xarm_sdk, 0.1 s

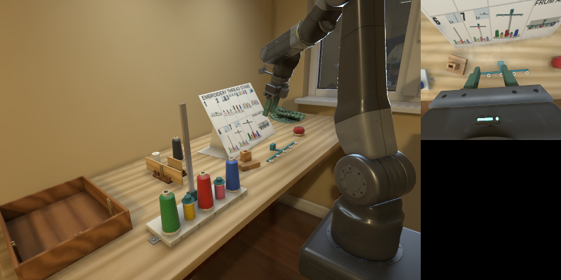R 488 -259 183, 32 2 -95, 4 -100 0, 49. Base. Camera -32 606 419, 67 -66 -33, -72 -69 -7
arm.set_servo_cartesian([487.5, -259.0, 183.4, -179.8, -18.5, 2.4])
arm.set_gripper_position(376)
base.move(0.0, 0.0, 0.0)

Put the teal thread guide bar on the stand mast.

arm.set_servo_cartesian([488.8, -286.6, 138.7, -180.2, -19.0, 2.6])
base.move(0.2, -0.1, 0.0)
